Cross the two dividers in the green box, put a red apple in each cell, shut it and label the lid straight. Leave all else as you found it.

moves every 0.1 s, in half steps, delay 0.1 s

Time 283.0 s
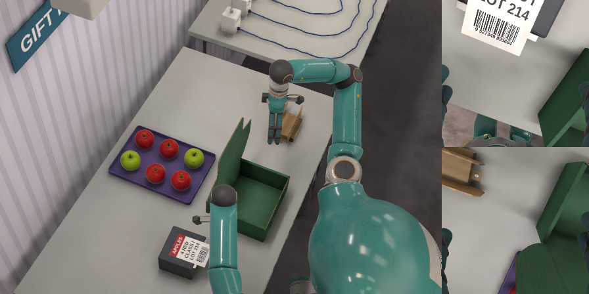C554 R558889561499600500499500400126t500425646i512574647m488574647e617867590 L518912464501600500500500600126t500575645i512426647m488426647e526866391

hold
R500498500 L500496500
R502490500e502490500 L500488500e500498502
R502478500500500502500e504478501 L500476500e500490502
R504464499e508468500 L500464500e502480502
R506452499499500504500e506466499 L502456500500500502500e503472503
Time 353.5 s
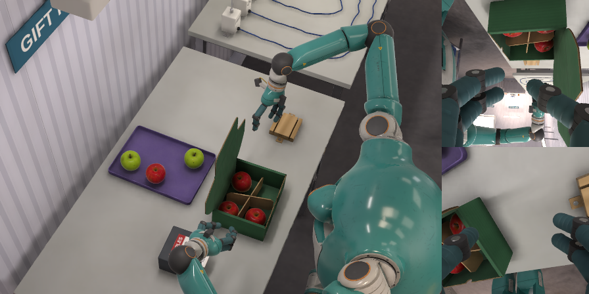C554 R550902572484597481567525570075t500453645i512546647m488546647e631826597 L519887459544557569416500554022t500520645i512481647m488481647e536858357

R386500545503488513500
R380500534503488513500
R381506519503488513500
R383510493503488515500
R388514461502488517500
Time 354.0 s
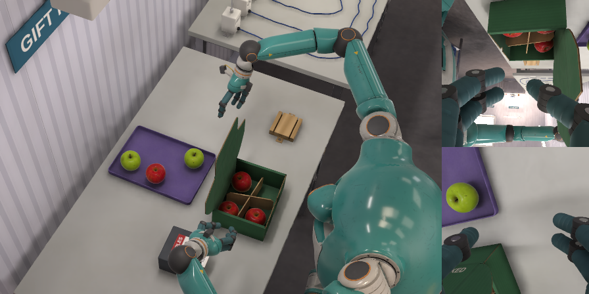C554 R520902584475595480556531577075t500453645i512546647m488546647e609835596 L519888459544557569416500554022t500520645i512481647m488481647e536858358

R400518433503488515500e422522473
R412520416503490513500
R420522405501490513500
R422520405501490515500
R424522406501488515500
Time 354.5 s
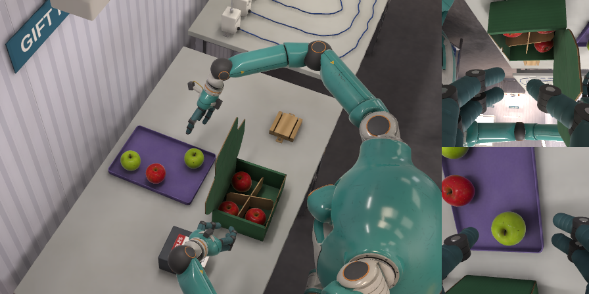C554 R494907566466591478543536583075t500453645i512546647m488546647e587843588 L519887459544557569416500554022t500520645i512481647m488481647e536858357

R426522408501488513500
R431520413502490511500
R438518425502492511500
R453514445502494509500
R469508463501496506500
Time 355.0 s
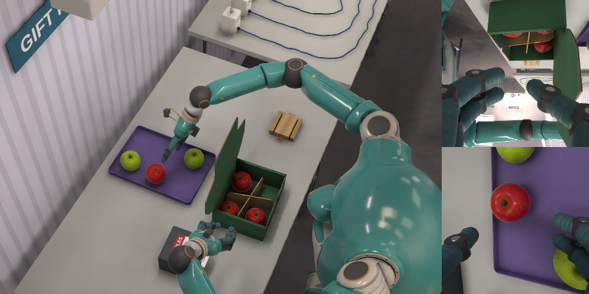C554 R475913542459588475530539587075t500453645i512546647m488546647e571850575 L519887459544557569416500554022t500520645i512481647m488481647e536858357

R485504483
hold
R500500500
hold
L502500502t500496500i500505500m500505500
L508504512497508505500t500495500m500506500
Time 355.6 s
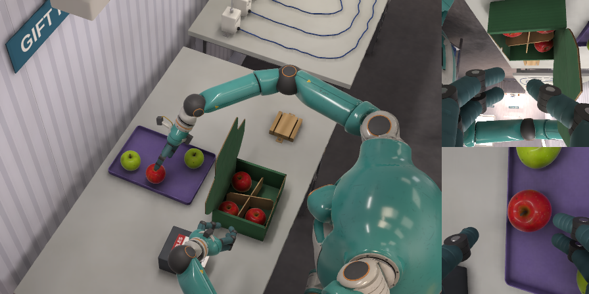C554 R470914537457586475528540588075t500453645i512546647m488546647e567851571 L519887459544557569416500554022t500520645i512481647m488481647e536858357

L516510528495516513500i500506500m500506500
L528518551493528523500t500495500i500506499m500506499
L540526570491538531500t500495500i500506500m500506500
L550530582488544536500t500495500i500505500m500506500
L556532590485548540500t500495500i500505500m500505500
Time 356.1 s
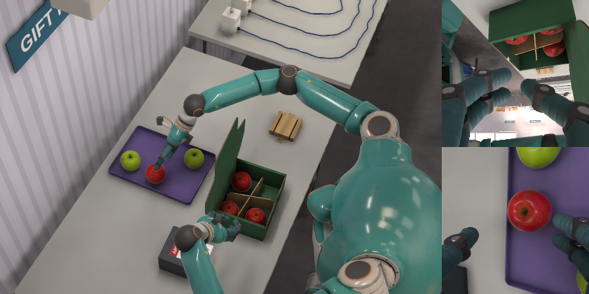C554 R470914537457586475528540588075t500453645i512546647m488546647e567851571 L525891469547568557429491570007t500513645i512489646m488489647e529858369

L560532593487552542500t500495500i500505500m500506500
L558534592487552542500t500495500i500504500
L558534592487550542500t500498499i500502499m500503499e490466643
L560534593487550542500t500494498i500505498m500505498
L560534593487552542500t500491496i500508497m500508496
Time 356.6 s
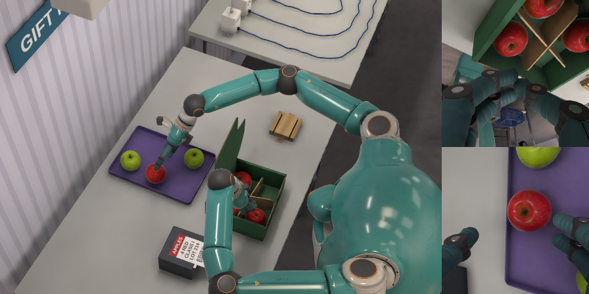C554 R470914537457587475528540588075t500453645i512546647m488546647e567851571 L540901493537590525475483595000t500507645i512495647m488495647e521853404

L560536591487550540500t500490495i500508496m500508496
L558532584488546538500t500497499i500503499m500503499
L550528574490542535500t500499500i500501500m500501500
L539522555492532527500
L525514536494520517500
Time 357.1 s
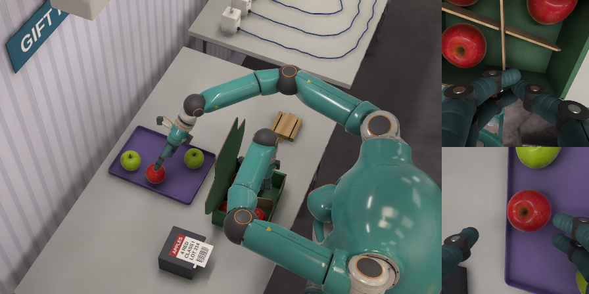C554 R470914537457586475528540588075t500453645i512546647m488546647e567851571 L554910516508600503525495597000t500505645i512497646m488497646e531846442

L513506517498510508500
L503504505t500499499
L500518500
L500534500
L500544500t500498499
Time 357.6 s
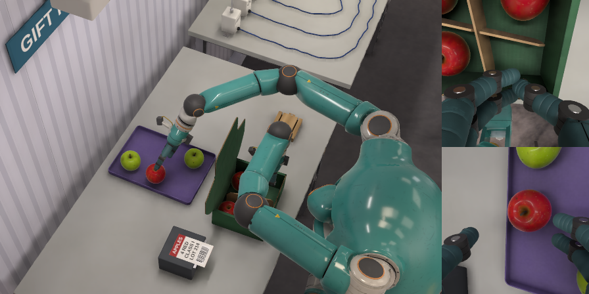C554 R470914537457586475528540588075t500453645i512546647m488546647e567851571 L557914520500600500534500594000t500506645i512496646m488497647e536845450

L500550500m500502499
L498552500
L496546501
L489528504
L482512506i500502499
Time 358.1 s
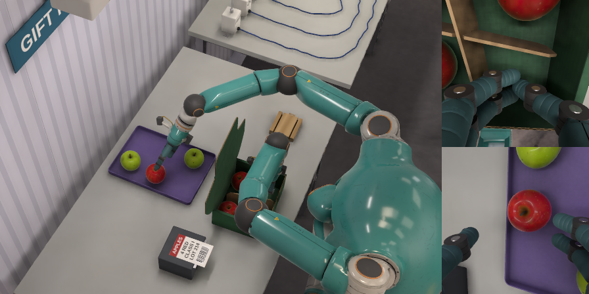C554 R470914537457586475528540588075t500453645i512546647m488546647e567851571 L557927521500600500534500594000t500506645i512497646m488497646e537853451

L480502508
L480500508
L480498508t500497499
L482498506
L495490503
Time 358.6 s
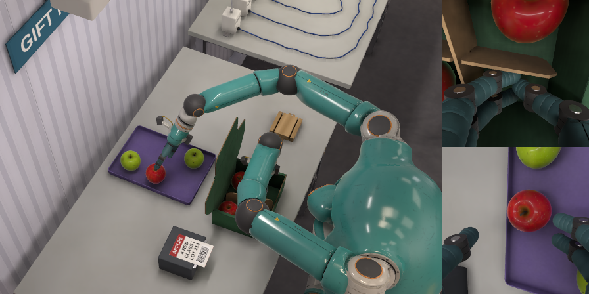C554 R470914537457586475528540588075t500453645i512546647m488546647e567851571 L552928522500600500534500594000t500506645i512497646m488497646e538854451

L509480498t500498499
L511464496
L507450495
L505438497
L504436499
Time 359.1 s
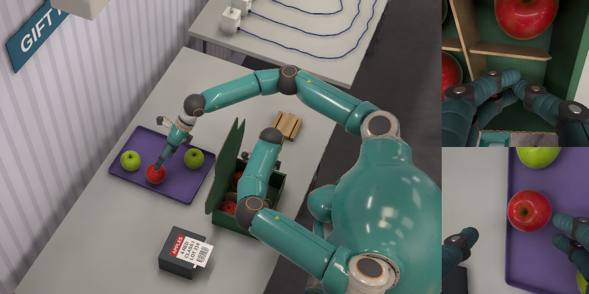C554 R470914537457586475528540588075t500453645i512546647m488546647e567851571 L552921522500600500534500594000t500506645i512497646m488497646e537849450

L502448498
L500464500
L500482500
hold
hold
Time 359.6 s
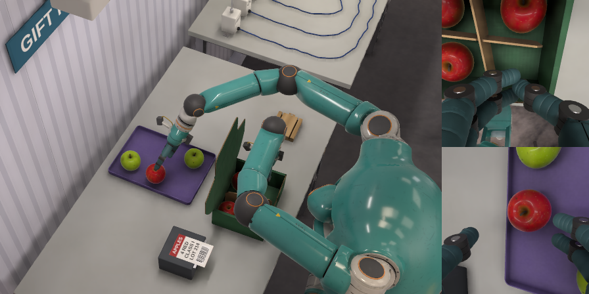C554 R470914537457586475528540588075t500453645i512546647m488546647e567851571 L553909522500600500534500594000t500506645i512497646m488497646e536843450

hold
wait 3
L493494486501492494500
L484488470505482487500t500502500i500497500m500497500
L469482446509470477500t500509500i500490500m500490500
L458478428511460470500t500514500i500485500m500485500
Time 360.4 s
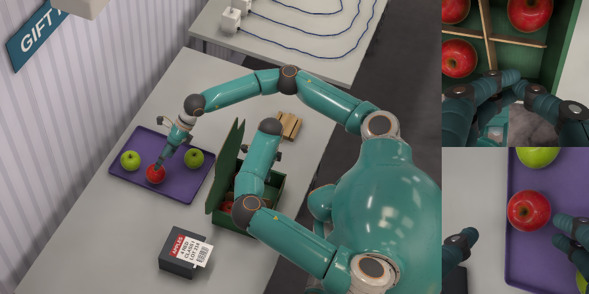C554 R470914537457586475528540587075t500453645i512546647m488546647e567851571 L552907519504600502528497596000t500506645i512496646m488496646e533843445

L451474416512454464500t500512501
L450472409515450460500
L451472406515448458500
L451472406515448458500m500498500
L449472405513448458500t500501500
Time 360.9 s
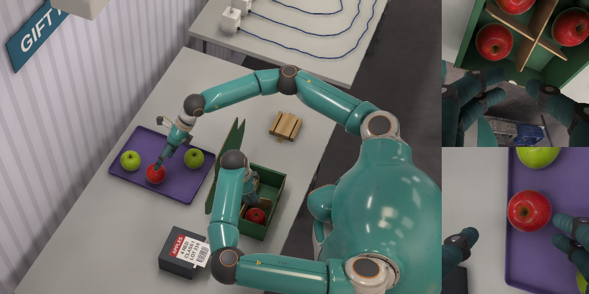C554 R470914537457586475528540588075t500453645i512546647m488546647e567851571 L540900497532592523481483597020t500519646i512482646m488482646e521850409

L450472407513448458500
L450472407513448458500
L452472408515448460500
L455474413514452462500
L460478420511456466500
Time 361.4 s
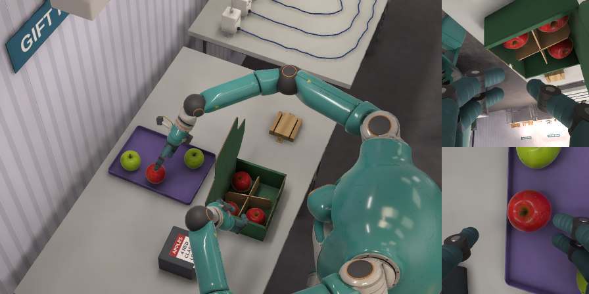C554 R470914537457586475528540588075t500453645i512546647m488546647e567851571 L527892472544571554431488572022t500520646i512481646m488481646e528857371

L470484440508466473500
L480490461506478483500
L490494481504490491500
hold
hold
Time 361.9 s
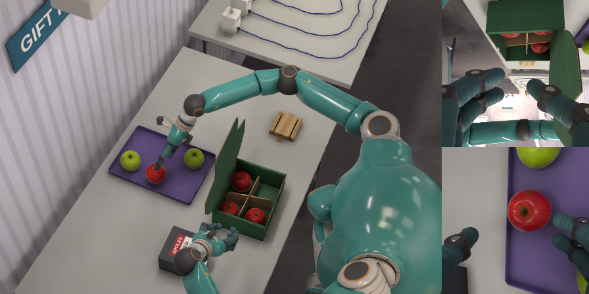C554 R470914537457586475528540588075t500453645i512546647m488546647e567851571 L520887458541557571413500550022t500520646i512481646m488481646e538858355

hold
R500514502500500502500
R499532504502500502500
R498552508501500504500
R494560507501502504500
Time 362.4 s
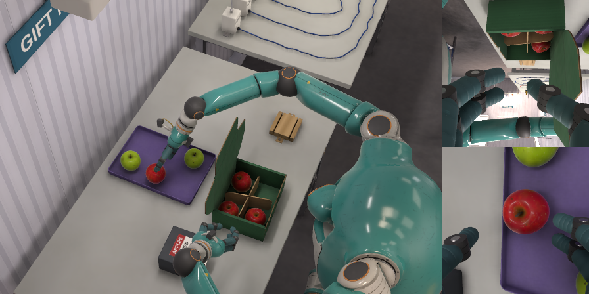C554 R470918537456586475527540588075t500453645i512546647m488546647e567853571 L520887458541557571413500550022t500520646i512481646m488481646e538858355

R487560501
R481550494502500502500 L500500500
R479540491
R485532493
R491516494
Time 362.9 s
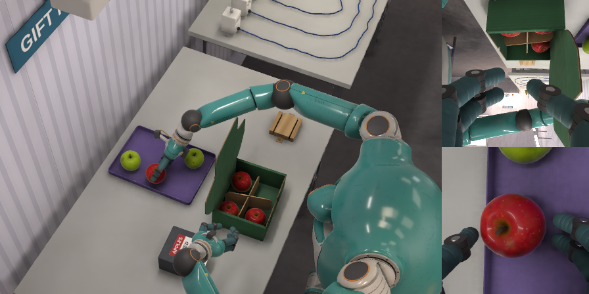C554 R466932537454585476527540588075t500453645i512546647m488546647e565862565 L520887458541557571413500550022t500520646i512481646m488481646e538858355

R497504497
hold
Rt500504500i500496500m500496500
Rt500505500i500495500m500495500
Rt500505500i500495500m500495500
Rt500500501i500495500m500495500
